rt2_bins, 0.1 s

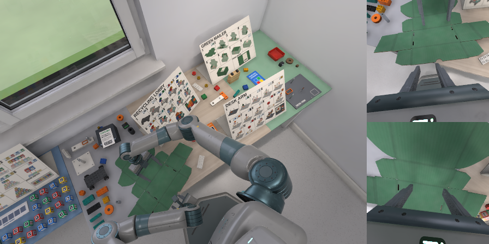R 548 -80 43, -42 0 -91, 0 -100 0, 100. L 335 -16 85, 42 0 -91, -1 -100 0, 52. Base. Camera 211 -48 1197, 29 -31 -91, -84 -54 -8

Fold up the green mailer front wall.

0 118 128 120 128 128 128 56 128 128 110 128 128 128 151 128 128 128
